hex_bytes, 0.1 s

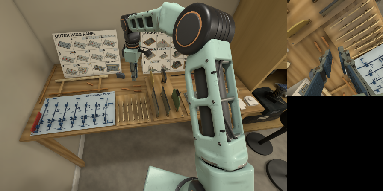R -50 509 560, 0 100 -2, -19 -1 -98, 19. Base. Head 15 51. Camera 1536, 0 77 63, 100 0 0

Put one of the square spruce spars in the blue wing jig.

8107B88158197FC842DBD800800800800800
